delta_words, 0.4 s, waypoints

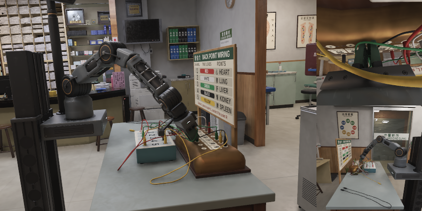R 125 292 951, 47 87 17, -34 0 94, 11. Base. Camera 390, -1 16 99, 100 6 0

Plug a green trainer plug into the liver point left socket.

R left 1 tipaway 0 open 12 B500500500
